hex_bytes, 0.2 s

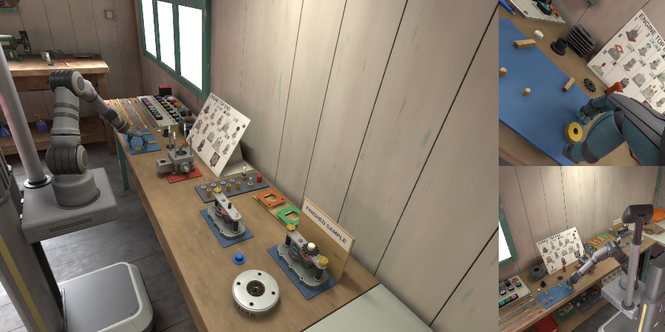R -507 697 1293, 0 100 0, 92 0 39, 41, tips 12 12 104, 20 65 105, 5 66 105. Base. Camera 726, 4 51 86, 100 -8 0

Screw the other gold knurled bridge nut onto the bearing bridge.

7F88008078008008007FD800800800800800800800800800800800800
